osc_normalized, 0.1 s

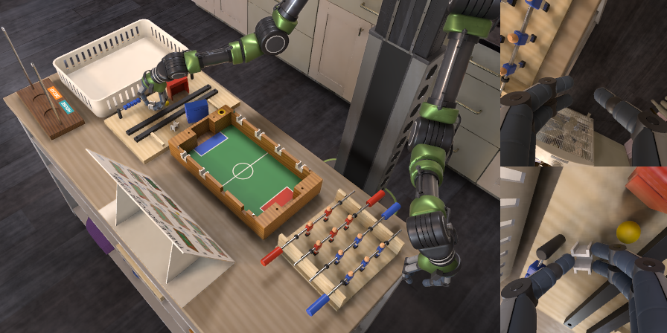R 605 -585 904, 14 -19 -97, -58 78 -24, 19, tips 0 -19 145, 12 17 147, -12 17 147. L 537 523 1021, -1 -10 -100, -41 91 -9, 23, tips 0 21 145, 12 -20 147, -12 -20 147. Base. Camera 1171 553 2056, -43 -45 -78, -73 68 1

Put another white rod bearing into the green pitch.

[0.000, 0.000, 0.000, 0.000, 0.000, 0.000, 0.80, 0.000, 0.000, 0.000, 0.000, -0.019, 0.000, 0.000, -0.016, 0.001, 0.000, 0.000, 0.000, 0.000, 0.000, 0.000, 0.62, 0.000, 0.000, 0.000, 0.000, 0.000, 0.000, 0.000, 0.000, 0.000, 0.000, 0.000, 0.000]
